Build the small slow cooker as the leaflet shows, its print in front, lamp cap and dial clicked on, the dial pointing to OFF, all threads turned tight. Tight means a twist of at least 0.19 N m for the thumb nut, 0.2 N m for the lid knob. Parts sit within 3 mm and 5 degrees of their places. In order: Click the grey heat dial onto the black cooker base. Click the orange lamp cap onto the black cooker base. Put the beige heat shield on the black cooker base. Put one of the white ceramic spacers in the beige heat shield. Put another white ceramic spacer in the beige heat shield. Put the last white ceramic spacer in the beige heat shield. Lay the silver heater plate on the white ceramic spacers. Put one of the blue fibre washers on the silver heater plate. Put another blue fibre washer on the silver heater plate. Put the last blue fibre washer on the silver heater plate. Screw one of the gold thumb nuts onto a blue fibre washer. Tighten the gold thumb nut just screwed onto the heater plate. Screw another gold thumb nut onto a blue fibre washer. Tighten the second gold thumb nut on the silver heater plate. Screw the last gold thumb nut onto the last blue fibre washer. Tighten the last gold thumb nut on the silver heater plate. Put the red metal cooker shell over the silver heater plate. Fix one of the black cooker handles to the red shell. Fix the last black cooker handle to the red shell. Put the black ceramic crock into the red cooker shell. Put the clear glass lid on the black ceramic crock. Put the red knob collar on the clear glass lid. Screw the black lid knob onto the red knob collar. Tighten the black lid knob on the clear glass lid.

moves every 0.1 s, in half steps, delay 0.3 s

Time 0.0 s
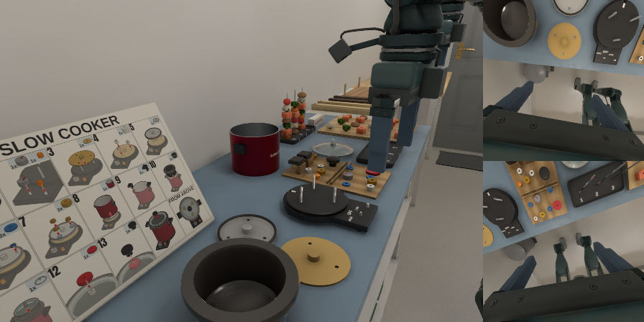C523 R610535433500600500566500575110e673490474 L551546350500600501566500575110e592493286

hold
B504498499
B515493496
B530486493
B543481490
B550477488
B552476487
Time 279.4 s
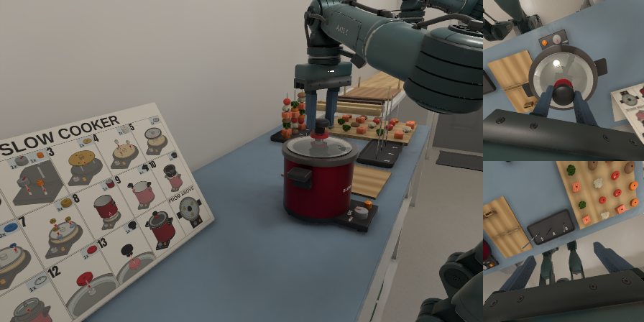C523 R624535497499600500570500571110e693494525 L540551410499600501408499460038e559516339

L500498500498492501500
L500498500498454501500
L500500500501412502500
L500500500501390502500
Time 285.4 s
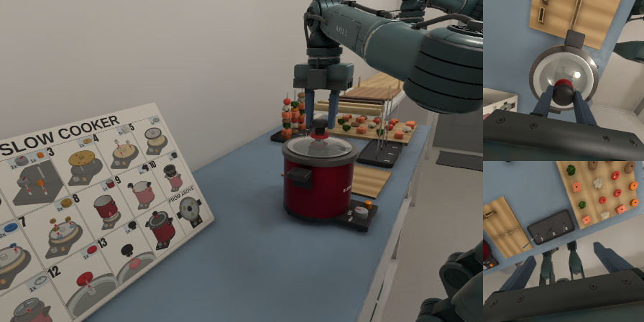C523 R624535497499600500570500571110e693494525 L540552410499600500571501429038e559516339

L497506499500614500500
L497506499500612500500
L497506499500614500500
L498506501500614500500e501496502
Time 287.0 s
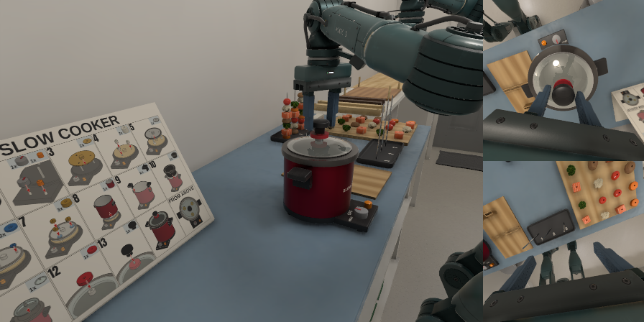C523 R624535497500600500570500571110e693494525 L540552410499600500408499461048e559516339

L500500500500390500500
L500500500500386500500e502494499
L500500500501386502500
L500500500501384502500
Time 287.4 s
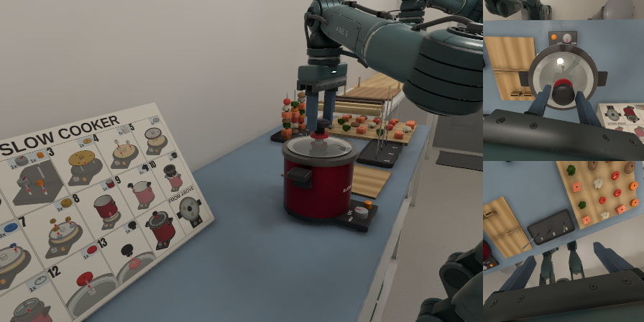C523 R624535497500600500570500571110e693494525 L540552410499600500440500420048e559516339

L500500500500384500500
L500500500500386500500
L500500500500386500500
L500500500501386502500e502494499
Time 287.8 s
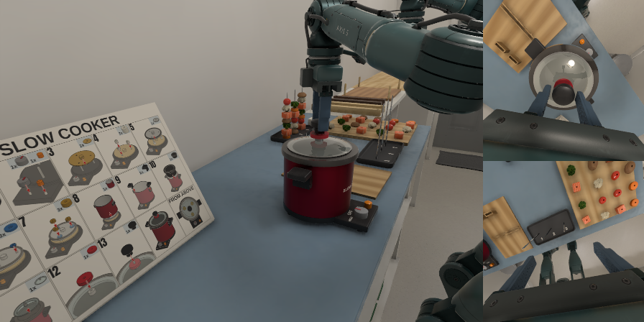C523 R624535497500600500570500571110e693494525 L540552410499600500520501402048e559516339

L500500500501384502500
L500500500500386500500
L500502500502386499500
L500500500501386502500
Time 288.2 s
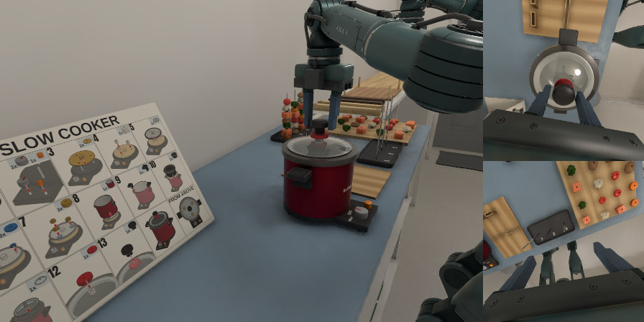C523 R624535497500600500570500571110e693494525 L540552410498600500586502449048e560515339

L500500500501384502500
L500500500500384500500e502492499
L500500500502386499500
L500500500500386500500
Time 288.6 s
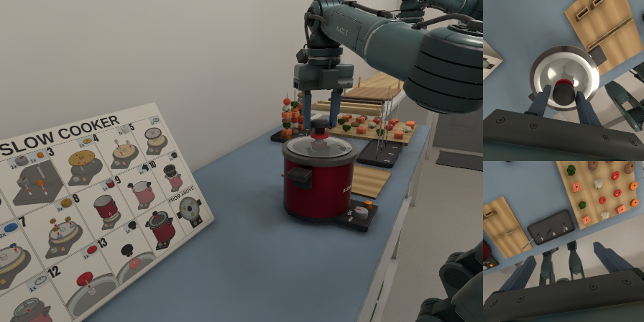C523 R624535497500600500570500571110e693494525 L540552410498600500596502529048e559516339

L500500500500386500500
L500500500501384502500
L500500500501384502500
L500500500501386502500
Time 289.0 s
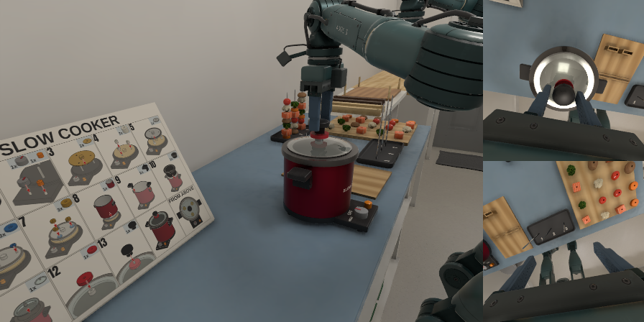C523 R624535497500600500570500571110e693494525 L540552410499600500543501590048e559515339

L500500500500386500500
L500500500502386499500e502496496
L500500500503384501500
L500500500501384502500
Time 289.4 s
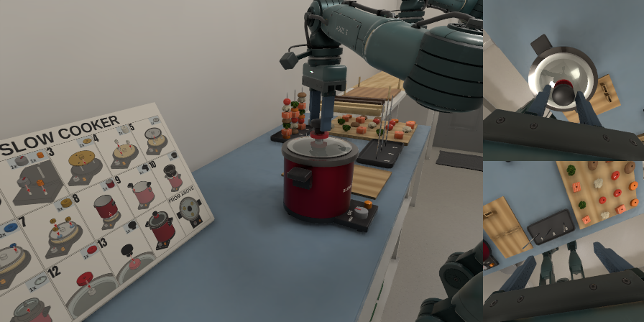C523 R624535497500600500570500571110e693494525 L540552410499600500462500592048e559515339

L500500500500386500500
L500500500500394500500
L500500500500432500500
L500500500500474500500
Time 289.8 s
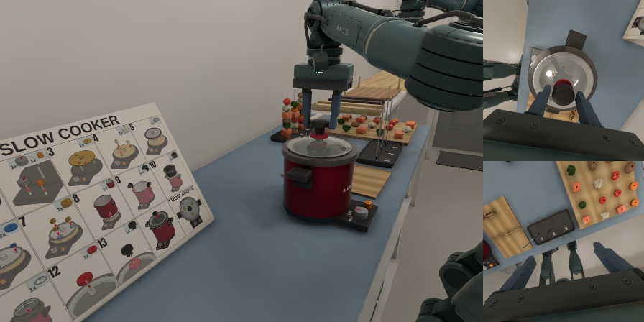C523 R624535497500600500570500571110e693494525 L540552410499600500403499524048e560515339

L500500500
L500500500500500500500
hold
hold
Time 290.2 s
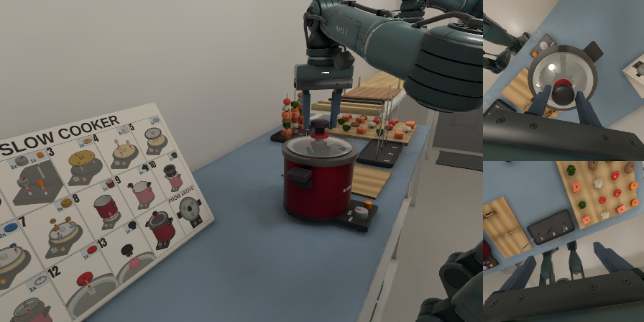C523 R624535497500600500570500571110e693494525 L540552410499600500400499503048e560515339

L502500499
L502500499500500500460
L502500499500500500460
L500500500500500500460
hold
L500500500500508500500
L500506500500550500500e502496496
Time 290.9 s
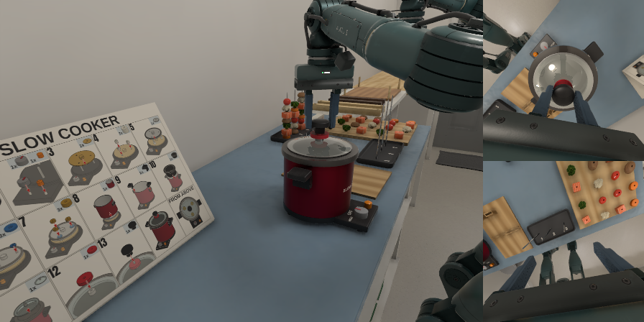C523 R624535497500600500570500571110e693494525 L540552410499600500400499503038e560515339

L500510500500594500500
L500516500500616500500
L500520500500622500500
L502520499499622498500
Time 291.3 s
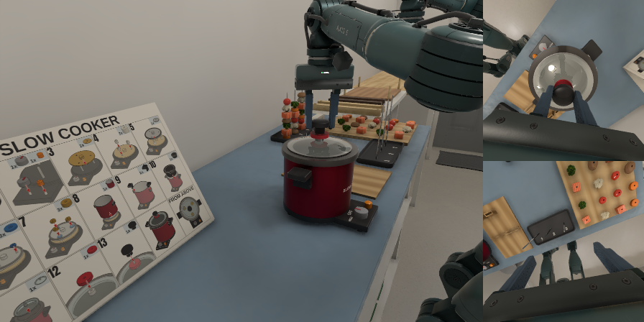C523 R624535497499600500570500571110e693494525 L540552410499600500407499536038e560515338

L502520499497622499500e502502496
L502520499497620499500e502498496
L502520499499618498500
L502520499498618497500
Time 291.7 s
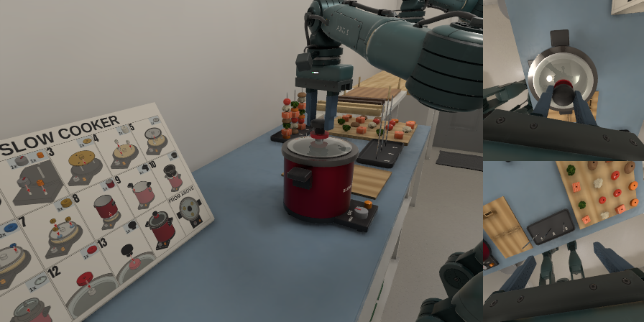C523 R624535497499600500570500571110e693494525 L540552410499600501458499591038e560515338

L501520497496620498500
L501520497496620498500
L501520497496620498500
L501520497494620499500
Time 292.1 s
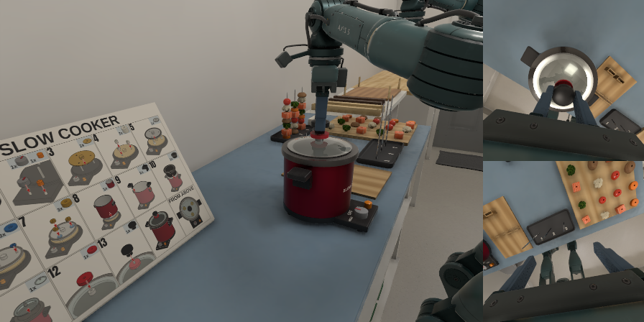C523 R625535497499600500570500571110e693494525 L540552410498600502551499586038e560515338

L501520497496618501500e502498499
L501520497496618501500
L499520496496618501500
L499520496497618502500
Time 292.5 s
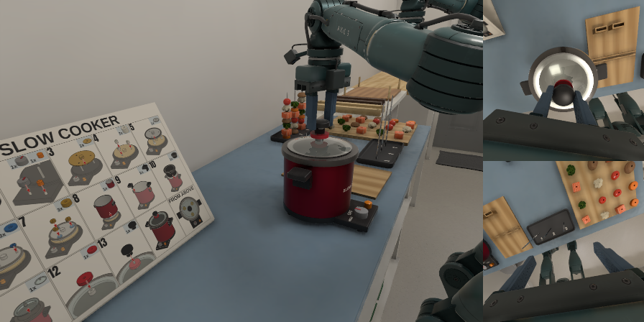C523 R624535497499600500570500571110e693494525 L540552410499600502598500518038e560515338

L499520496497620502500
L499520496497620502500
L498520497498618501500
L498520497497618499500e504498495
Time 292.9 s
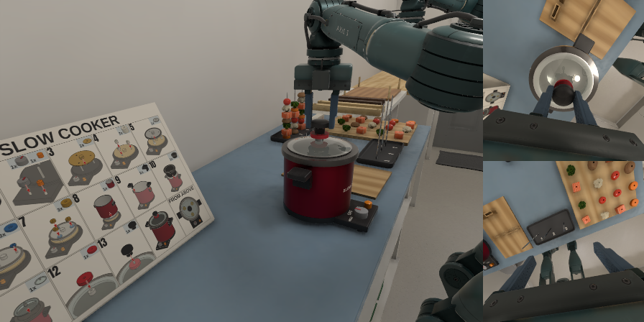C523 R625535497499600500570500571110e693494525 L540552410499600501585501447038e560516339

L498520497497618499500
L498520497497620499500
L498520497497612499500
L499520498497572499500
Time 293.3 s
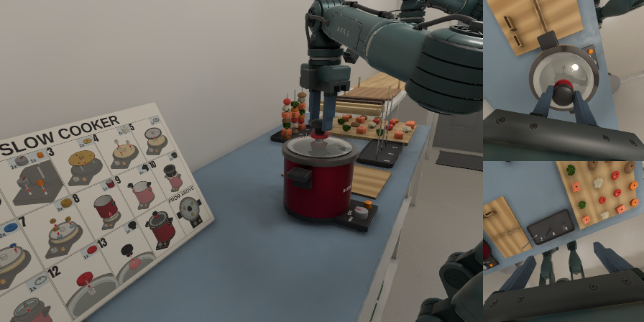C523 R625535497499600500570500571110e693494525 L540552410498600501505501400038e560515338

L499520498497530499500
hold
hold
L501512497496504498500
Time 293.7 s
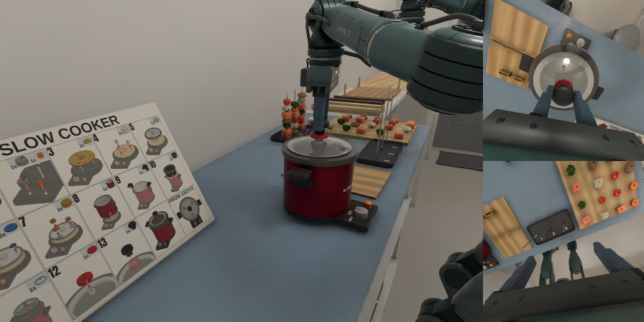C523 R625535497499600500570500571110e693494525 L540552410498600502455501411038e560516338

L502506499
L502504499
L503504498
hold
hold
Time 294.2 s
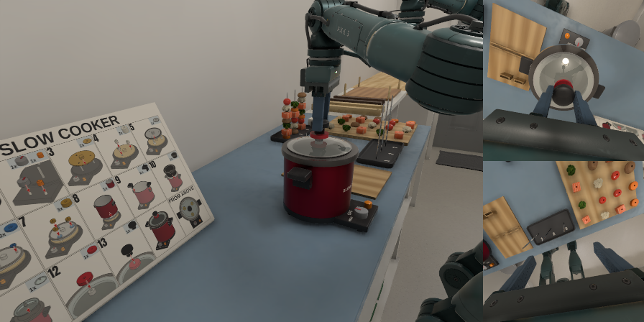C523 R624535497500600500570500571110e693494525 L540552410499600501454501411038e560516338

hold
hold
L501504497497500499510
hold
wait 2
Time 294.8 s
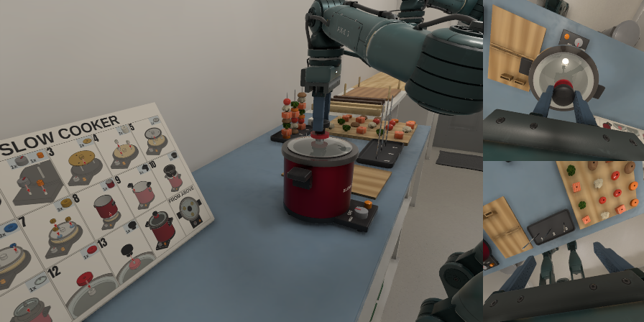C523 R624535497500600500570500571110e693494525 L540552410499600501453501412038e560516338

hold
hold
L500480500
L502458496
L511450466
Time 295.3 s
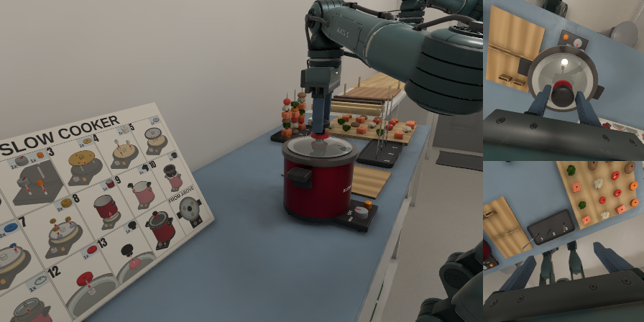C523 R624535497500600500570500571110e693494525 L541553409499600500453500412048e560516338

L521456429500500500523
L526466404
L531476397
L532480398
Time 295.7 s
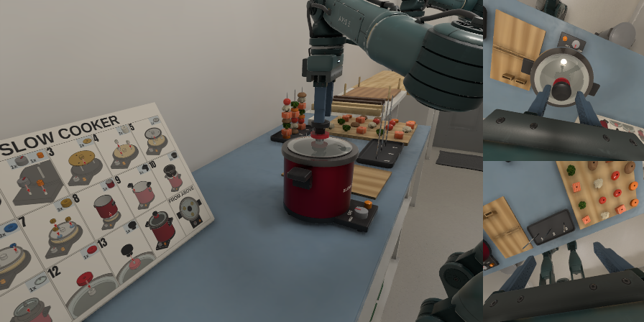C523 R624535497500600500570500571110e693494525 L543544402499600500453499412049e562515334

L529482405502502499500
L522486424
Re500500500 L514490445499500498500e541496461
L508494471
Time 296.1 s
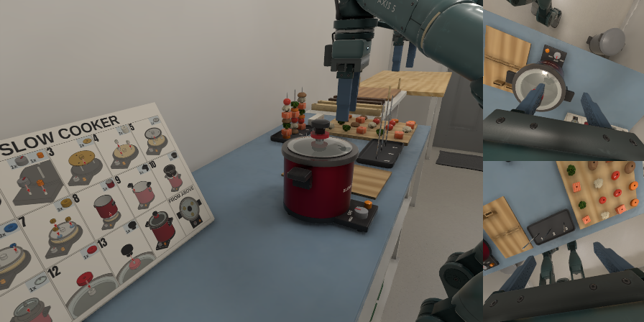C523 R624535497500600500570500571110e693494525 L548539383498600500453499412071e575517317

hold
hold
hold
hold
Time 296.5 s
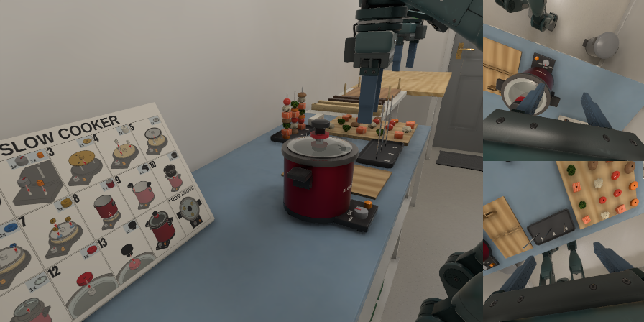C523 R624535497500600500570500571110e693494525 L551537373499600500453500412071e580516312

hold
hold
hold
hold
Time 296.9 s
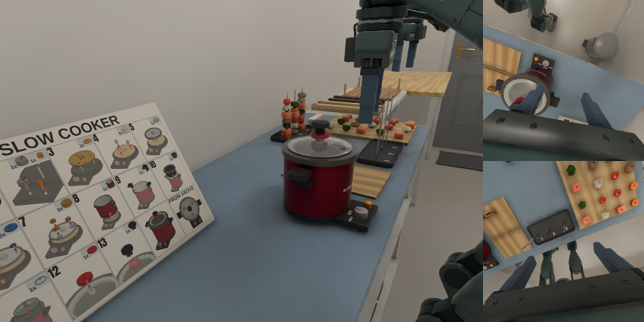C523 R624535497500600500570500571110e693494525 L551537373499600500453500412071e580516312

hold
hold
hold
hold
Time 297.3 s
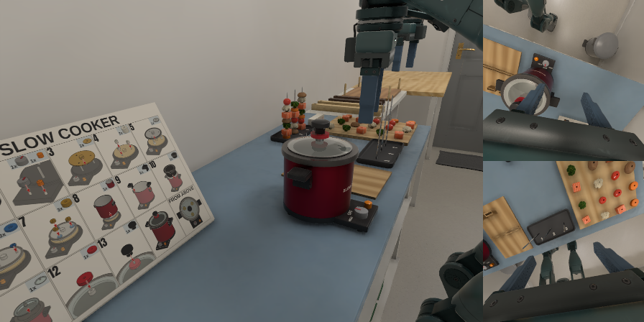C523 R624535497500600500570500571110e693494525 L551537373499600500453500412071e580516312

hold
hold
hold
hold
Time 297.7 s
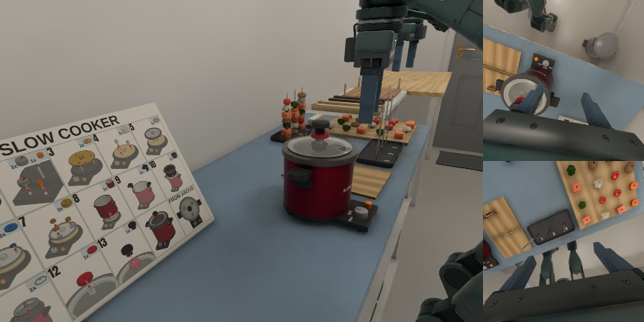C523 R624535497500600500570500571110e693494525 L551537373499600500453500412071e580516312

done
